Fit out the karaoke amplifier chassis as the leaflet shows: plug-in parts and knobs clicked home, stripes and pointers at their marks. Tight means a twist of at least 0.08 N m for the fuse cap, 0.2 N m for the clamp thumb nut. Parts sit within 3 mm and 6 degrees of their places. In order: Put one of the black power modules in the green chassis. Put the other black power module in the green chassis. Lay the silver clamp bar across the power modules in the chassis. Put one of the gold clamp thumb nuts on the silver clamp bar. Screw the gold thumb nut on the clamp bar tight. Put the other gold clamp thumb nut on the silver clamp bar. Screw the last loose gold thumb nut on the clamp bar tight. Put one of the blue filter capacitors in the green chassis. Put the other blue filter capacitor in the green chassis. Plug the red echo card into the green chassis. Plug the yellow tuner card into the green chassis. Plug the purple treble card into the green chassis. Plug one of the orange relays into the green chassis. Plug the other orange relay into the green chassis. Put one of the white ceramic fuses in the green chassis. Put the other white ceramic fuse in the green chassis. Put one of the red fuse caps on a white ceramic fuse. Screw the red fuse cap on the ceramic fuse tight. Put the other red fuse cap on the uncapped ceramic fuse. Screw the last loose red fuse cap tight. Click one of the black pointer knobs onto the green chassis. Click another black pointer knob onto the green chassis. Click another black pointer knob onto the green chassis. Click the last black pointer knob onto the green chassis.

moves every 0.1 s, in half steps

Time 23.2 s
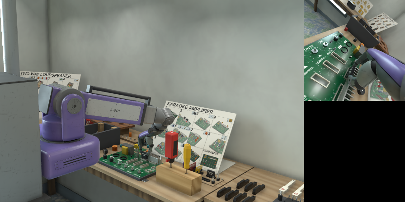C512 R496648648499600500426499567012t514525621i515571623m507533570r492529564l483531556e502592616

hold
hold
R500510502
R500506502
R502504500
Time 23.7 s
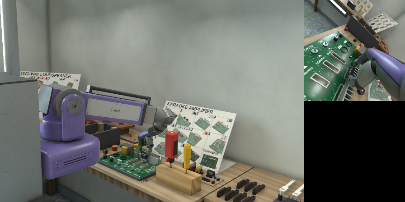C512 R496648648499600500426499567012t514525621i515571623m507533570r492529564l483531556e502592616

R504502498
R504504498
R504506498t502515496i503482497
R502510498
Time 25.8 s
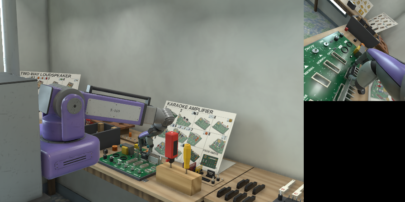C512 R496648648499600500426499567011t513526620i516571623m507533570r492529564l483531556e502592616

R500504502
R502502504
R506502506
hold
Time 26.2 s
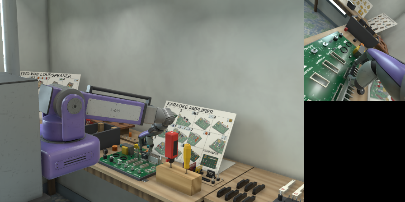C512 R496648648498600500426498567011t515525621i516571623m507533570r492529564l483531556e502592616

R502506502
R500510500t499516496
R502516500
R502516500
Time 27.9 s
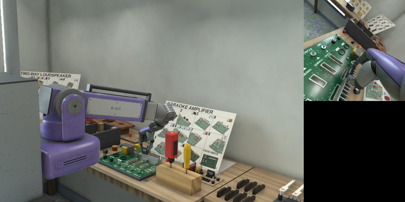C512 R497643649498600501426498567012t515525621i516570623m507533570r492529564l483531556e503588616

hold
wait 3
R496506498
R494514498500502498500
R496520498
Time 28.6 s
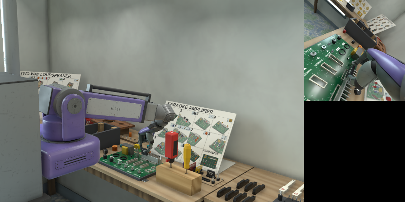C512 R496644649498600501426498567012t515525621i516570623m507533570r492529564l483531556e502589616

R498522498
R500520500
R500518500
R500516498
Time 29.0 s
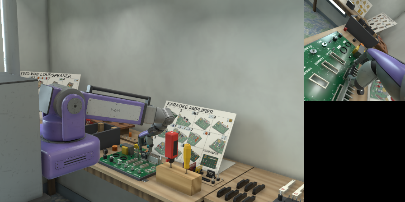C512 R496648649499600501427498568012t515525621i516571623m507533570r492529564l483531556e502592616

R500516498
R500516500
R500516500t502515497
hold
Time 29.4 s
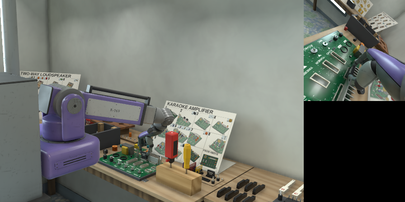C512 R496648648500600500427499568011t514526620i516571623m507533570r492529564l483531556e501592616

hold
hold
R500510502
R500504502
R500502504
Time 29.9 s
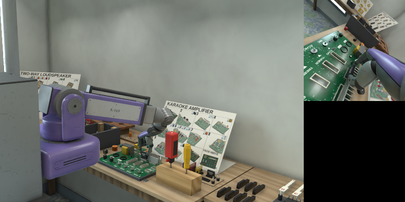C512 R496648648500600500427500568011t514526620i516571623m507533570r492529564l483531556e501592616

R502502504
R500504504
R500506502
R500512502
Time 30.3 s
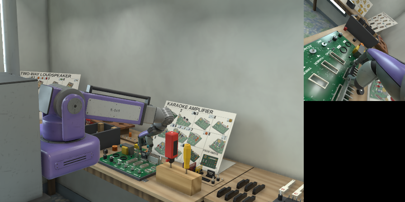C512 R496648649499600500427499568012t516525621i516570623m507533570r492529564l483531556e501592617

R500516500
R500518500
R500518502
hold
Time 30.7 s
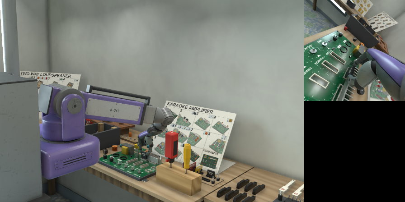C512 R496648649500600500427500568012t515525620i516571623m507533570r492529564l483531556e501592617

hold
R500510502
R500506502
R500504500
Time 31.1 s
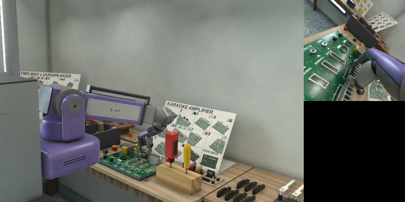C512 R496648649500600500427500568012t515525621i516570623m507533570r492529564l483531556e501592617

R498504500
hold
R498506500
R500512498
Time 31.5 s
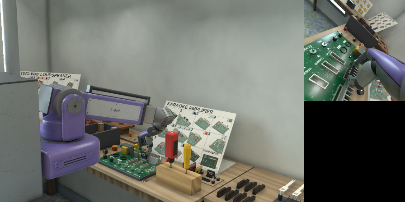C512 R496648649499600500427499568012t515524621i516570623m507533570r492529564l483531556e501592616

R500516500
R500518500
hold
hold
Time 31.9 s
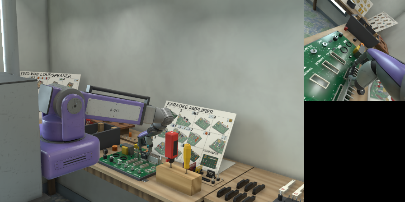C512 R496648648500600500427500568012t514525620i516570623m507533570r492529564l483531556e501592616

hold
R500510502
R500506502
R504504500
R506504496
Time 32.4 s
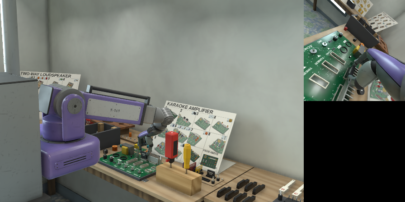C512 R496648649500600500427499568011t515526621i516571623m507533570r492529564l483531556e501592616

hold
R502506496
R502510498
R502516498
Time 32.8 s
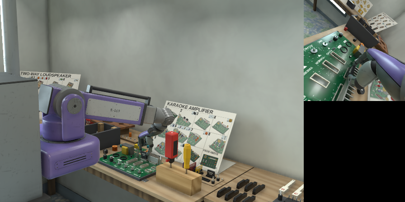C512 R496648648499600501427499568011t515527621i516572623m507533570r492529564l483531556e502592616

hold
R502516500
hold
hold
R500510500
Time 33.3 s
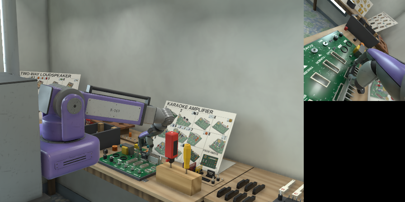C512 R496648648500600500427500568010t514528620i516573623m507533570r492529564l483531556e502592616

R500504500
R498502500
hold
R498504498
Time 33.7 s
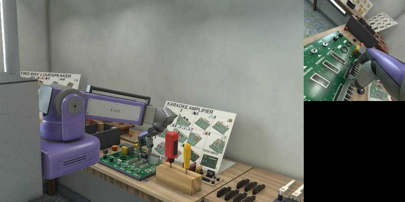C512 R496648648499600500427499568011t514527621i516572623m507533570r492529564l483531556e501592616

R498506498
R498510500
R498514500
R500516500
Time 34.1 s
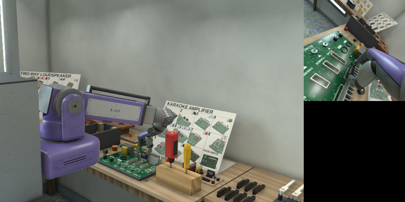C512 R496648648499600501427499568011t513526620i516572623m507533570r492529564l483531556e501592616

R500516500
hold
hold
R500510502
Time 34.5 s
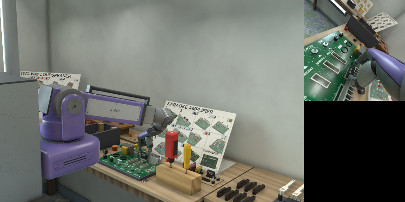C512 R496648648500600500427500568011t513527620i516572623m507533570r492529564l483531556e501592616

R500504502
R502502504
R504502504
R504504502
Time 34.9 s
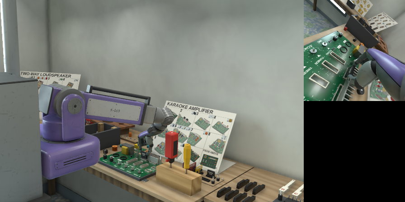C512 R496648649499600500427499568011t516526621i516571623m507533570r492529564l483531556e501592616

R502506502
R502512500
R502516500t499516496
hold
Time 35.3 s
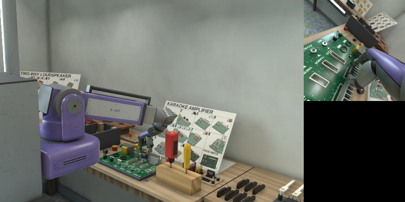C512 R496648648499600500427499568011t516527620i516572623m507533570r492529564l483531556e502592616

R500518502t501515496
hold
hold
hold
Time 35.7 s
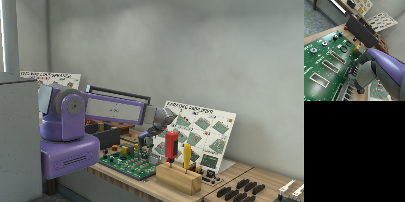C512 R496648648500600500427500568011t515526620i516572623m507533570r492529564l483531556e501592616

R502510502
R500504502
R498502500
R494502498
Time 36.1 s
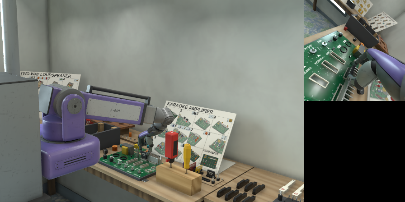C512 R496648649499600500427499568012t515526621i516571623m507533570r492529564l483531556e501592616

R494504498
R496506498
R498510498
R498516500
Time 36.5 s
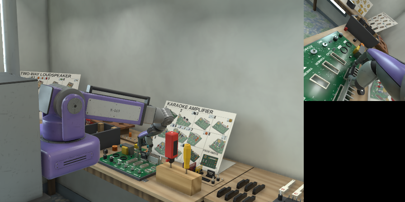C512 R496648648499600501427499568012t513525621i516571623m507533570r492529564l483531556e501592616

hold
R500516500
hold
R500516502
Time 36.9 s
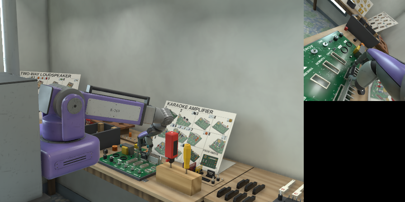C512 R496648648500600500427500568011t513526620i516571623m507533570r492529564l483531556e501592616

hold
hold
R500510502
R500504502
R504502502
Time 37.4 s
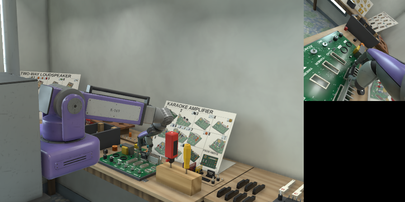C512 R496648648500600500427500568012t514525620i516571623m507533570r492529564l483531556e501592616

R508502500
R508504498
R504506498
R502510498t499514497
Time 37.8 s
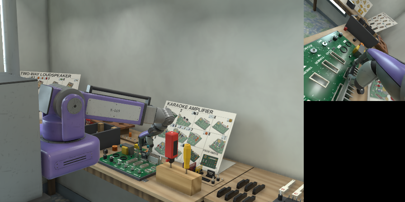C512 R496648649499600501427499568011t516527620i516572623m507533570r492529564l483531556e502592616

R502514500
R502516500
Rt501514497
R502516500
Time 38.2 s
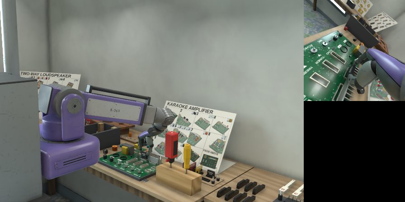C512 R496648648499600500427499568010t515527620i516572623m507533570r492529564l483531556e502592616

hold
hold
R502510502
R502504500
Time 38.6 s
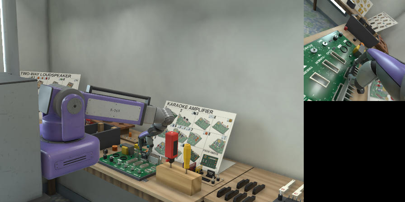C512 R497648648500600500427500568011t516527620i516572623m507533570r492529564l483531556e502592616

R500504498
R498504496
R498504496
R500506496
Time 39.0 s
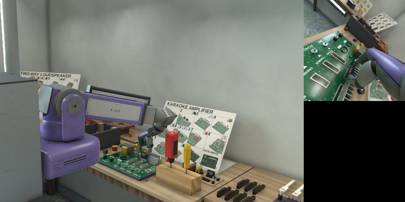C512 R496648648499600501427499568011t514527621i516572623m507533570r492529564l483531556e501592616

R500510498
R500514498
R500516498t504514496
hold
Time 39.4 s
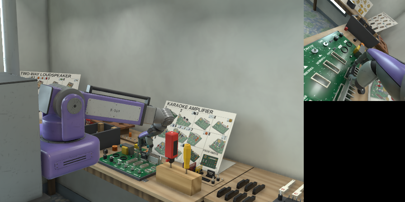C512 R496648648500600501427499568010t513528620i516573623m507533570r492529564l483531556e501592616

hold
hold
R500508500
R500504500
R500502504
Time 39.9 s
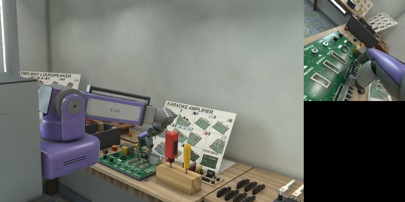C512 R496648648500600501427499568011t513527620i516572623m507533570r492529564l483531556e501592616

R500502508
Rt502515497
R500506504
R500510502t499516496i501484497
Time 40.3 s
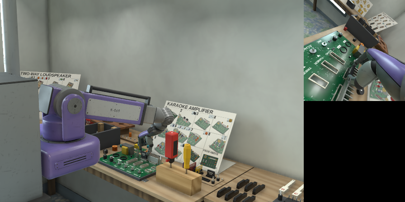C512 R496648649499600500427499568012t516525621i516571623m507533570r492529564l483531556e501592617

R500516500
R500518500
Rt501516496i503483497
hold
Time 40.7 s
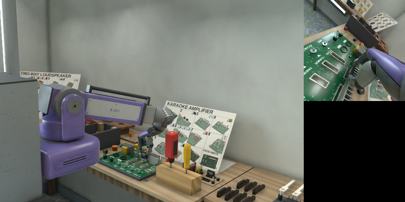C512 R496648649500600500427500568011t515526620i515571623m507533570r492529564l483531556e501592616

hold
R500512504
R500504504
R500484502
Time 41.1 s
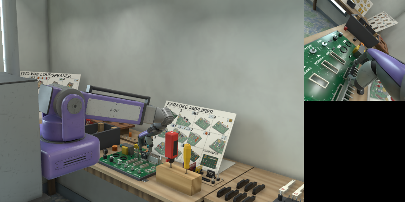C512 R496648649500600500427500568012t516525621i516571623m507533570r492529564l483531556e501592617

R500464500
R500464498
R500480498
R500494500
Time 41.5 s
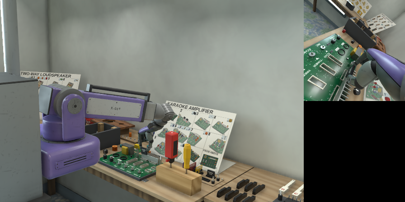C512 R496643649499600501426499568012t515525621i516571623m507533570r492529564l483531556e501588616

hold
hold
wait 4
R502506494502500502500
R502514490504502504500
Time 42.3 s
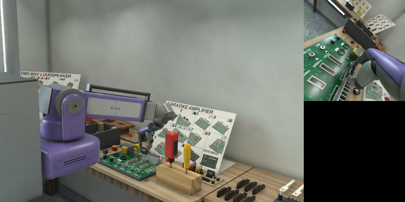C512 R496643649498600501426498568012t515525621i516571623m507533570r492529564l483531556e502588616

R502522492
R502522496
R500520498
R500518498
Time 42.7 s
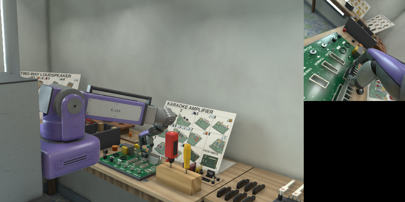C512 R496647648497600502427496568012t515525621i516571623m507533570r492529564l483531556e502592615

R500514498
R500512500
R500508500
hold
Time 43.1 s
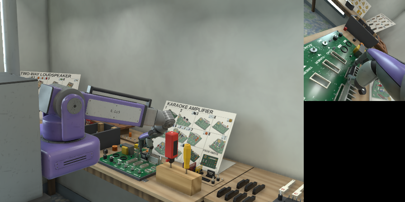C512 R496650648497600502427496568012t516525621i516571623m507533570r492529564l483531556e502594615

R502502498
hold
hold
hold
R500502500t502524491i503474493l501500501
